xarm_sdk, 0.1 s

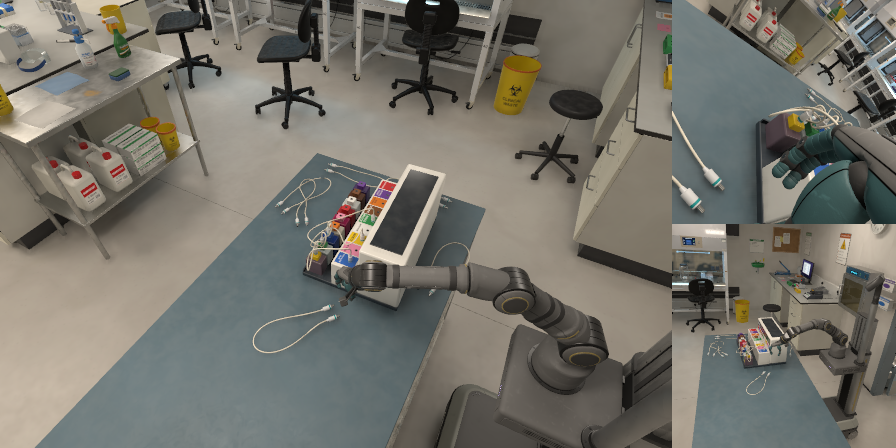R 651 115 1023, 0 -1 -100, 82 -57 0, 40, tips 13 13 104, 20 65 105, 5 66 105. Base. Camera 376 704 1977, 32 -61 -72, -89 -45 -1
arm.set_servo_cartesian([650.6, 114.6, 1022.8, 180.0, 0.4, 55.5])
arm.set_gripper_position(422)
arm.move_thumb(12.7, 13.1, 104.2)
arm.move_index(19.9, 65.4, 105.0)
arm.move_middle(5.4, 65.9, 105.2)
base.move(0.0, 0.0, 0.0)

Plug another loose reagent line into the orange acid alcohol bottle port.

arm.set_servo_cartesian([679.0, 117.2, 950.4, 179.7, 0.0, 55.0])
arm.set_gripper_position(423)
arm.move_thumb(12.8, 13.5, 104.2)
arm.move_index(20.0, 65.7, 104.8)
base.move(0.0, 0.1, 0.0)
